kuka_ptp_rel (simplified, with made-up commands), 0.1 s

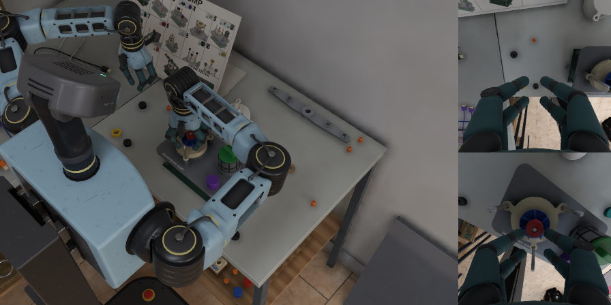R joints 82 2 -86 90 -98 94 -35, 386 88 148, 0 0 -100, 54 -84 0, 29, tips 19 -23 131, 19 22 130, -19 23 131, -19 -23 131. L joints 111 74 -107 116 -83 90 -48, 417 311 202, 0 0 -100, 0 -100 0, 16, tips 19 16 131, 19 -16 131, -19 -16 131, -19 16 131. Torso joints 749. Base. Camera -146 -567 1230, 43 41 -81, 68 -73 0

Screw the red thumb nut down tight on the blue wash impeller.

R: PTP_REL {A1 0.14, A2 0.28, A3 -0.05, A4 0.08, A5 0.22, A6 -0.07, A7 -3.28}
R: GRIP(30.0)
L: PTP_REL {A1 0.02, A2 0.02, A3 0.01, A4 0.05, A5 0.00, A6 0.01, A7 0.03}
L: GRIP(16.0)
